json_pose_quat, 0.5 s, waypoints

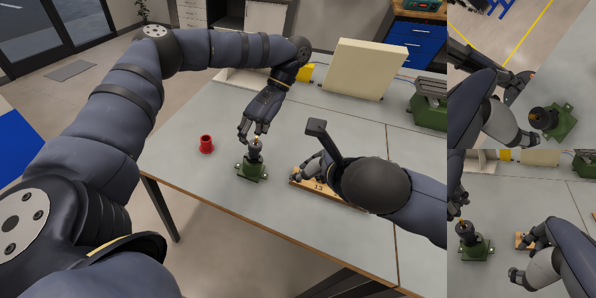R 457 91 1062, 0 50 -86, 100 -8 -5, 19, tips 15 23 124, 15 70 125, 7 43 74, -10 40 66, -21 39 60. L 516 255 1057, 7 0 -100, 99 -16 7, 75, tips 15 -2 125, 24 -92 126, 6 -92 125, -10 -41 64, -22 -40 58. Base. Camera 113 48 1455, 53 43 -73, 62 -78 0
{"right": {"position": [0.457, 0.091, 1.062], "rotation": [0.192, -0.715, -0.649, -0.176], "gripper": 0.019, "thumb": [0.015, 0.023, 0.124], "index": [0.015, 0.070, 0.125], "middle": [0.007, 0.043, 0.074], "ring": [-0.010, 0.040, 0.066], "little": [-0.021, 0.039, 0.060]}, "left": {"position": [0.516, 0.255, 1.057], "rotation": [0.024, 0.760, 0.649, 0.024], "gripper": 0.075, "thumb": [0.015, -0.002, 0.125], "index": [0.024, -0.092, 0.126], "middle": [0.006, -0.092, 0.125], "ring": [-0.010, -0.041, 0.064], "little": [-0.022, -0.040, 0.058]}, "base": [0.000, 0.000, 0.000]}

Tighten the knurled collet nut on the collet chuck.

{"right": {"position": [0.456, 0.093, 1.063], "rotation": [0.188, -0.713, -0.651, -0.180], "middle": [0.006, 0.043, 0.073], "ring": [-0.010, 0.041, 0.065]}, "left": {"position": [0.449, 0.297, 1.093], "rotation": [0.133, 0.681, 0.709, 0.126], "ring": [-0.010, -0.041, 0.066], "little": [-0.021, -0.039, 0.060]}}
